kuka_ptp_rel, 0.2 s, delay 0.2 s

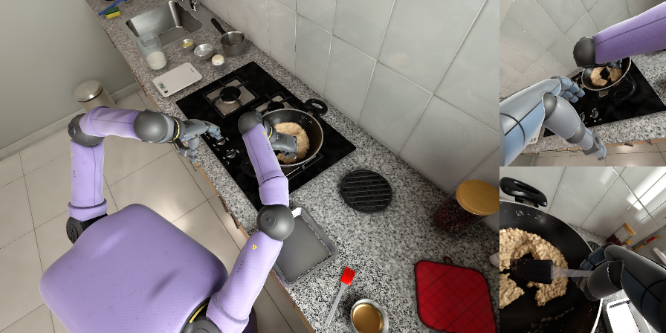R joints 128 7 -100 59 77 -106 105, 671 -132 123, 6 1 -100, 49 -87 2, 0, tips 17 39 102, 26 41 104, 7 41 104. L joints 151 14 -85 87 100 -98 74, 477 23 279, 0 0 -100, -100 0 0, 83, tips 17 11 104, 26 -92 107, 7 -92 107. Torso joints 198. Camera 201 -420 891, 39 39 -83, 57 -81 -12

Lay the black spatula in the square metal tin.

R: PTP_REL {A1 4.83, A2 2.63, A3 -1.49, A4 4.06, A5 3.38, A6 0.09, A7 3.58}
R: SET_index({index_x 0.0, index_y -1.1, index_z 0.0})
